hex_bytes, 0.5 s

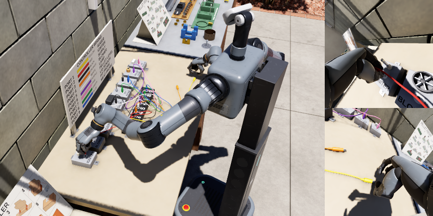R 251 1327 1830, -2 100 0, -79 -2 61, 10, tips 17 27 108, 26 65 109, 6 43 75, -13 40 66. L -337 1280 1129, -9 99 -6, 73 11 67, 3, tips 16 -38 123, 24 -56 124, 6 -57 124, -14 -43 56. Base. Camera 1361, 2 66 75, 100 -3 0

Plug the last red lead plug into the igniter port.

8327F08637F87F57F2E508008008008008008008008008008008008007FF80882D7F981E7FCFFF800800800800800800800800800800800800800800800
